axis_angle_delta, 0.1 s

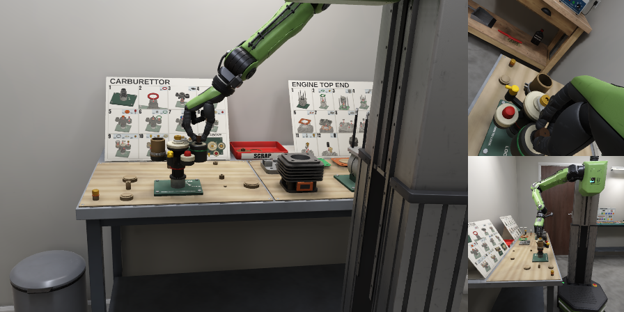R 290 -404 149, 0 -2 -100, 99 -11 0, 9, tips 17 34 124, 24 58 125, 6 58 125, -10 41 57. Base. Camera 220 719 414, -2 -96 -27, -100 1 4

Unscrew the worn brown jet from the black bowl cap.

position: 0.1 -0.1 0.0; rotation: 0.01 0.01 1.00 5.0; gripper: 0.8; thumb: 0.0 -0.1 0.0; index: 0.0 0.1 0.0; middle: 0.0 0.1 0.0; ring: 0.0 -0.1 0.1
base: 0.0 0.0 0.0
